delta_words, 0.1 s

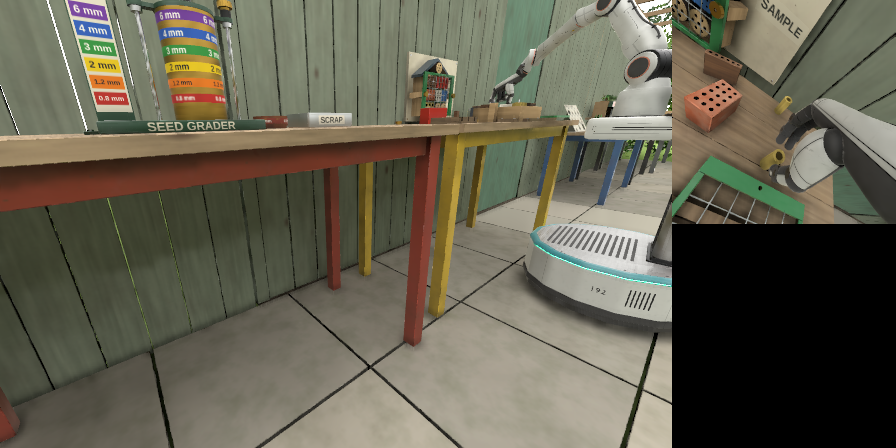R 1036 -76 1907, 0 100 0, -61 0 79, 41, tips 21 35 177, 34 98 178, 9 98 178, -14 57 93, -30 56 85. Base. Camera 807, -1 33 94, 100 2 0

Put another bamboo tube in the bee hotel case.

R down 7 tipaway 0 open 1t500500499i500500500m500500499r500500500l500500500 B500500500
